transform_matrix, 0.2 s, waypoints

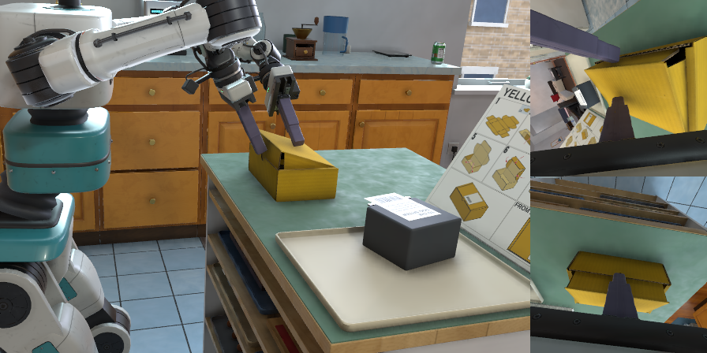R 458 -18 91, 45 4 -89, -9 100 -1, 0. L 547 -9 106, 16 -76 -63, 6 64 -77, 0. Base. Camera 187 -1207 433, 22 92 -32, 97 -22 6
right matrix: -0.890 -0.090 0.447 0.458 -0.083 0.996 0.036 -0.018 -0.448 -0.005 -0.894 0.091; gripper: 0.000
left matrix: -0.986 0.057 0.157 0.547 -0.084 0.641 -0.763 -0.009 -0.144 -0.765 -0.627 0.106; gripper: 0.000
base: 0.000 0.000 0.000

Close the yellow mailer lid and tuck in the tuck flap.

right matrix: -0.889 -0.089 0.449 0.451 -0.081 0.996 0.036 -0.019 -0.451 -0.004 -0.893 0.098
left matrix: -0.987 0.056 0.150 0.545 -0.078 0.647 -0.759 -0.009 -0.140 -0.761 -0.634 0.101
